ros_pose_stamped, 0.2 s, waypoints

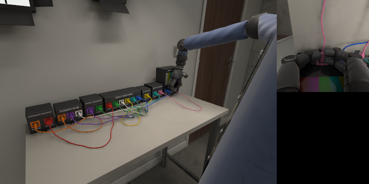R 839 -646 42, 11 10 -99, -4 99 10, 3, tips 0 -14 158, 15 10 158, -15 12 161. Base. Camera 82 250 423, 77 -55 -33, -58 -81 0
pose: {position: {x: 0.8393, y: -0.6462, z: 0.0417}, orientation: {x: -0.015, y: 0.997, z: 0.050, w: 0.055}}
gripper: {position: 0.0026}
thumb: {thumb_x: 0.0000, thumb_y: -0.0140, thumb_z: 0.1581}
index: {index_x: 0.0152, index_y: 0.0100, index_z: 0.1582}
middle: {middle_x: -0.0152, middle_y: 0.0122, middle_z: 0.1606}
base: {forward: 0.0000, left: 0.0000, turn_left: 0.000}

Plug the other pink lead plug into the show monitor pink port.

pose: {position: {x: 0.8438, y: -0.6459, z: 0.0402}, orientation: {x: -0.014, y: 0.997, z: 0.051, w: 0.058}}
gripper: {position: 0.0000}
thumb: {thumb_x: 0.0000, thumb_y: 0.0080, thumb_z: 0.1419}
index: {index_x: 0.0152, index_y: -0.0066, index_z: 0.1490}
middle: {middle_x: -0.0152, middle_y: -0.0100, middle_z: 0.1471}
